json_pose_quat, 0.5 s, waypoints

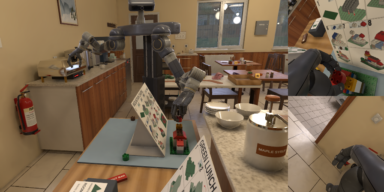R 357 -396 359, 0 0 -100, 72 -69 0, 42, tips 14 18 124, 23 75 125, 6 75 125, -10 40 66, -21 39 60. L 377 515 155, 0 1 -100, -98 20 0, 24, tips 15 -28 124, 24 -67 125, 7 -67 124, -10 -42 56, -22 -41 51. Base. Camera 1193 949 548, -75 -60 -29, -62 78 -3
{"right": {"position": [0.357, -0.396, 0.359], "rotation": [0.002, -0.920, -0.391, 0.000], "gripper": 0.042, "thumb": [0.014, 0.018, 0.124], "index": [0.023, 0.075, 0.125], "middle": [0.006, 0.075, 0.125], "ring": [-0.010, 0.040, 0.066], "little": [-0.021, 0.039, 0.060]}, "left": {"position": [0.377, 0.515, 0.155], "rotation": [0.004, -0.631, 0.775, 0.002], "gripper": 0.024, "thumb": [0.015, -0.028, 0.124], "index": [0.024, -0.067, 0.125], "middle": [0.007, -0.067, 0.124], "ring": [-0.010, -0.042, 0.056], "little": [-0.022, -0.041, 0.051]}, "base": [0.000, 0.000, 0.000]}

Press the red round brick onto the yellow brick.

{"right": {"position": [0.357, -0.395, 0.360], "rotation": [-0.002, -0.922, -0.387, 0.001], "gripper": 0.043, "thumb": [0.014, 0.019, 0.124], "index": [0.023, 0.076, 0.125]}, "left": {"position": [0.371, 0.513, 0.144], "rotation": [-0.001, -0.628, 0.778, 0.002], "gripper": 0.009, "thumb": [0.018, -0.057, 0.113], "index": [0.021, -0.050, 0.120], "middle": [0.006, -0.052, 0.119], "ring": [-0.011, -0.042, 0.056], "little": [-0.021, -0.041, 0.052]}, "base": [0.001, 0.000, 0.001]}
